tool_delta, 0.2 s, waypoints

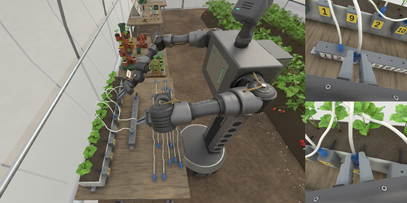R -283 755 726, -74 58 -35, -43 0 90, 12. L -119 765 496, -82 57 -1, -1 1 100, 12. Base. Camera 884, -3 75 66, 100 4 0

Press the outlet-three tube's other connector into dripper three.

R481502513500495500488 L480500515499500500488 B500500500
